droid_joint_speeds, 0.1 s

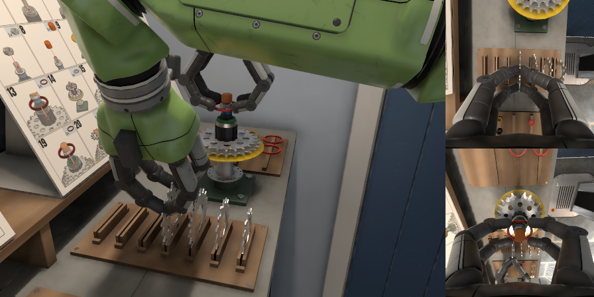R joints -16 -7 72 40 130 134 -33, 516 -72 132, 0 0 -100, -100 1 0, 22, tips 18 -19 129, 18 19 129, -18 20 130, -18 -20 130. L joints 0 -2 56 44 65 -119 44, 543 94 79, 1 -40 -91, -100 0 -1, 0, tips 18 6 146, 18 -6 146, -18 -6 146, -18 6 146. Torso joints 780. Base. Camera 397 435 300, 22 -89 -41, -97 -24 2

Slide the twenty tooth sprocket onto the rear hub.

[0.00, 0.00, -0.03, 0.01, 0.03, -0.04, 0.02, 0.83, 0.000, 0.000, 0.000, 0.000, 0.000, 0.000, 0.000, 0.000, 0.000, 0.000, 0.000, 0.000, 0.00, 0.00, 0.00, 0.00, 0.00, 0.00, 0.00, 1.00, 0.000, 0.000, 0.000, 0.000, 0.000, 0.000, 0.000, 0.000, 0.000, 0.000, 0.000, 0.000, 0.000, 0.000, 0.000, 0.00]
